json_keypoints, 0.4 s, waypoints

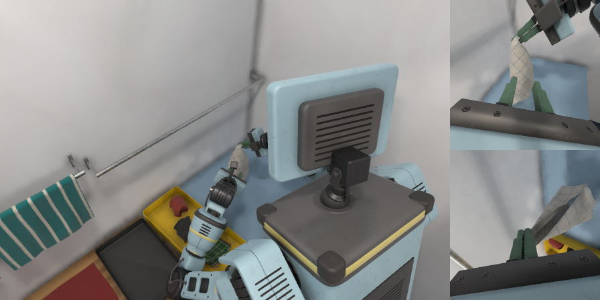R 583 -76 275, 72 39 -57, -56 -16 -81, 2. L 483 17 250, 61 -67 -43, -79 -53 -31, 32. Base. Camera -122 456 1099, 60 -39 -70, -52 -85 2
{"right": {"points": [496.2, -123.4, 343.3, 588.9, -74.7, 283.6, 576.7, -78.1, 265.9]}, "left": {"points": [409.4, 97.2, 302.0, 462.0, 3.6, 242.5, 503.2, 30.9, 258.5]}, "base": [0.0, 0.0, 0.000]}

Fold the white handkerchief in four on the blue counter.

{"right": {"points": [501.5, -109.5, 379.6, 592.8, -61.4, 317.3, 581.2, -68.5, 298.9]}, "left": {"points": [388.1, 85.0, 275.6, 457.8, -4.4, 227.6, 494.5, 34.8, 239.2]}, "base": [0.1, 0.1, 0.000]}
